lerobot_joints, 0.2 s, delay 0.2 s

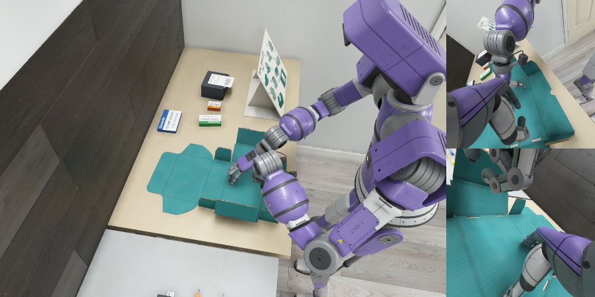R joints 28 30 -49 101 16 -55 28, 414 -67 16, 1 1 -100, 90 43 2, 96, tips 17 -10 123, 21 106 124, 4 109 125, -12 107 122. L joints 39 27 -44 113 51 -88 -27, 355 44 126, 2 21 -98, -15 97 20, 10, tips 17 -28 107, 18 -62 108, 7 -44 74, -10 -40 66. Torso joints 524. Base. Camera 390 756 1147, 9 -65 -76, -99 -16 1
{"right_j1.pos": 28.3, "right_j2.pos": 30.2, "right_j3.pos": -49.3, "right_j4.pos": 101.4, "right_j5.pos": 16.0, "right_j6.pos": -55.1, "right_j7.pos": 27.5, "right_grip.pos": 100, "right_thumb_x.pos": 16.7, "right_thumb_y.pos": -9.5, "right_thumb_z.pos": 122.7, "right_index_x.pos": 20.6, "right_index_y.pos": 105.7, "right_index_z.pos": 124.1, "right_middle_x.pos": 3.6, "right_middle_y.pos": 108.6, "right_middle_z.pos": 125.0, "right_ring_x.pos": -12.4, "right_ring_y.pos": 106.7, "right_ring_z.pos": 121.5, "left_j1.pos": 39.1, "left_j2.pos": 27.1, "left_j3.pos": -43.9, "left_j4.pos": 113.3, "left_j5.pos": 51.1, "left_j6.pos": -87.9, "left_j7.pos": -27.5, "left_grip.pos": 10, "left_thumb_x.pos": 17.1, "left_thumb_y.pos": -28.1, "left_thumb_z.pos": 106.9, "left_index_x.pos": 17.8, "left_index_y.pos": -62.0, "left_index_z.pos": 107.8, "left_middle_x.pos": 6.5, "left_middle_y.pos": -43.6, "left_middle_z.pos": 74.3, "left_ring_x.pos": -9.9, "left_ring_y.pos": -40.2, "left_ring_z.pos": 65.7, "t1.pos": 524.0, "forward.pos": 0.0, "left.pos": 0.0, "turn_left.pos": 0.0}

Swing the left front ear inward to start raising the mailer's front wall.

{"right_j1.pos": 32.8, "right_j2.pos": 32.3, "right_j3.pos": -52.6, "right_j4.pos": 101.0, "right_j5.pos": 26.0, "right_j6.pos": -53.5, "right_j7.pos": 17.8, "right_grip.pos": 100, "right_thumb_x.pos": 15.4, "right_thumb_y.pos": -11.5, "right_thumb_z.pos": 122.9, "right_index_x.pos": 20.4, "right_index_y.pos": 106.5, "right_index_z.pos": 124.3, "right_middle_x.pos": 4.4, "right_middle_y.pos": 105.6, "right_middle_z.pos": 125.6, "right_ring_x.pos": -12.3, "right_ring_y.pos": 106.5, "right_ring_z.pos": 121.2, "left_j1.pos": 37.5, "left_j2.pos": 29.4, "left_j3.pos": -43.6, "left_j4.pos": 116.6, "left_j5.pos": 53.9, "left_j6.pos": -89.7, "left_j7.pos": -27.6, "left_grip.pos": 6, "left_thumb_x.pos": 17.1, "left_thumb_y.pos": -32.1, "left_thumb_z.pos": 106.9, "left_index_x.pos": 17.7, "left_index_y.pos": -62.0, "left_index_z.pos": 107.9, "left_middle_x.pos": 6.5, "left_middle_y.pos": -43.7, "left_middle_z.pos": 74.6, "left_ring_x.pos": -9.9, "left_ring_y.pos": -40.2, "left_ring_z.pos": 65.8, "t1.pos": 524.2, "forward.pos": 0.0, "left.pos": -0.3, "turn_left.pos": 0.0}
